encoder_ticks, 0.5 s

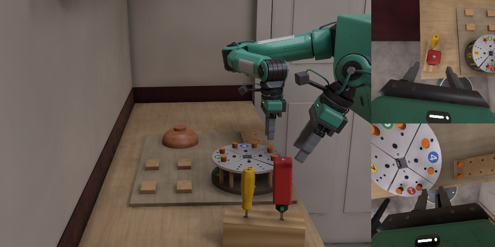R joints 79 21 -87 123 -100 94 -76, 398 -6 135, 1 1 -100, -6 -100 -1, 31. L joints 123 99 -111 136 83 -75 24, 435 414 252, 47 -12 -87, -25 -97 0, 70. Torso joints 692. Base. Camera 743 1322 635, -5 -95 -32, -100 6 -2
2947,2289,1053,3445,907,3116,1188,31,3445,3173,783,3596,2990,1199,2325,70,692,0,0,2048

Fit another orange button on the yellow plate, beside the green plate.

2871,2481,991,3531,796,3054,1097,31,3445,3174,781,3593,2990,1201,2321,70,692,0,0,2048
